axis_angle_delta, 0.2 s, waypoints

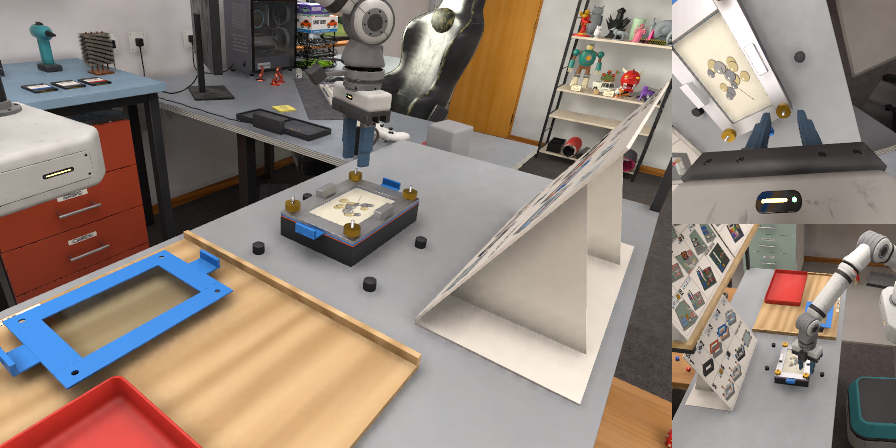R 520 453 92, 0 0 -100, -89 45 0, 37. Base. Camera 881 -238 369, -44 77 -47, 85 52 6

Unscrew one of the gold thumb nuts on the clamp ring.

position: 0.2 0.1 -0.4; rotation: 0.08 -0.14 -0.99 1.0
base: 0.0 0.0 0.0
